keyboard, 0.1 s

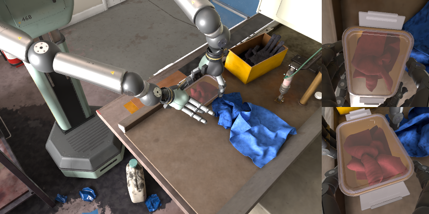R 133 755 641, 73 55 40, 46 4 -89, 111, tips 0 -61 145, 23 103 129, 0 68 146, -23 103 129. L 185 735 688, 0 100 0, 67 0 -74, 103, tips 0 63 145, 23 -57 146, 0 -58 146, -23 -58 146. Camera 789, 0 78 62, 100 0 0

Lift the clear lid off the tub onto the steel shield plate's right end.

R> x5 thumb 0 1 0 L> x15
